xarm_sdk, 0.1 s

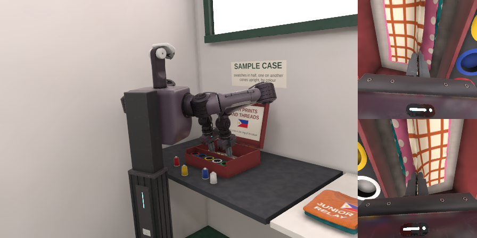R 336 -246 63, 20 -7 -98, 91 -35 21, 2. L 385 -114 64, 20 -8 -98, -91 35 -21, 2. Base. Camera -1180 -888 653, 82 53 -21, 52 -85 -8
right.set_servo_cartesian([335.9, -246.5, 63.4, 167.8, -0.3, 68.9])
right.set_gripper_position(16)
left.set_servo_cartesian([385.0, -113.7, 63.7, -167.7, 0.0, -110.8])
left.set_gripper_position(19)
base.move(0.0, 0.0, 0.0)

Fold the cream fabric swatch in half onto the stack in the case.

right.set_servo_cartesian([327.8, -243.1, 57.6, 167.9, -0.3, 68.9])
right.set_gripper_position(0)
left.set_servo_cartesian([377.9, -110.7, 57.0, -168.3, 0.0, -110.8])
left.set_gripper_position(40)
base.move(-0.1, -0.1, 0.0)
